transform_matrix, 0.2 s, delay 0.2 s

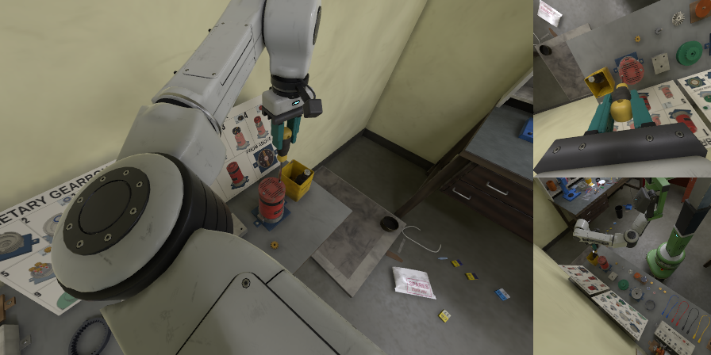R 869 107 340, -2 0 -100, -45 89 1, 31. Base. Head -6 52. Camera 517 187 651, 61 -6 -79, -10 -99 0
matrix: -0.891 -0.454 -0.018 0.869 -0.454 0.891 -0.003 0.107 0.017 0.005 -1.000 0.340; gripper: 0.031
base: 0.000 0.000 0.000
head: -0.104 0.908

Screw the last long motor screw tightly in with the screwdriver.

matrix: -0.885 0.466 0.001 0.871 0.466 0.885 0.002 0.110 0.000 0.002 -1.000 0.337; gripper: 0.021
